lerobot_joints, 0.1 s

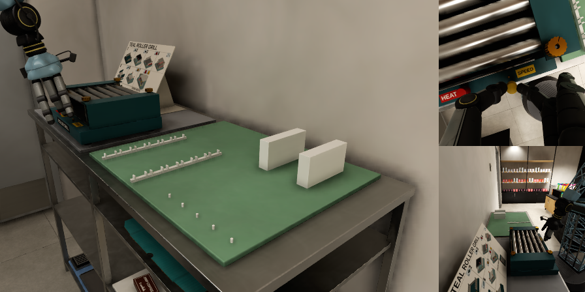R joints -48 38 -32 128 25 13 131, 580 118 113, 19 -19 -96, -68 -73 0, 17, tips 0 -21 175, 30 102 174, 0 19 178, -30 95 176. Torso joints 672. Base. Camera -88 -853 384, 81 47 -36, 50 -86 0
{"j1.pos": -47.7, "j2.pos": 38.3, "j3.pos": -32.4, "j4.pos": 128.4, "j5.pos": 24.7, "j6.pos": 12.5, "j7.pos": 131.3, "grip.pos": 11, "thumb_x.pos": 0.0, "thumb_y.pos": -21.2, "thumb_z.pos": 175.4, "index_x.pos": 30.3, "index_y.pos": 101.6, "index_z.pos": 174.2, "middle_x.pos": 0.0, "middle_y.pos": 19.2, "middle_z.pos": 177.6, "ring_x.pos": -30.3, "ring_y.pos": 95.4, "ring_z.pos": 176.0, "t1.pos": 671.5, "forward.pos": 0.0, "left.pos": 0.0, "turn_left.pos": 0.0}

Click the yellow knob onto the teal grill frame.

{"j1.pos": -47.5, "j2.pos": 39.5, "j3.pos": -32.7, "j4.pos": 127.2, "j5.pos": 24.6, "j6.pos": 12.6, "j7.pos": 131.3, "grip.pos": 1, "thumb_x.pos": 0.0, "thumb_y.pos": 1.8, "thumb_z.pos": 165.4, "index_x.pos": 30.3, "index_y.pos": 108.8, "index_z.pos": 169.4, "middle_x.pos": 0.0, "middle_y.pos": -16.5, "middle_z.pos": 158.6, "ring_x.pos": -30.3, "ring_y.pos": 96.5, "ring_z.pos": 175.7, "t1.pos": 671.5, "forward.pos": 0.0, "left.pos": 0.0, "turn_left.pos": 0.0}
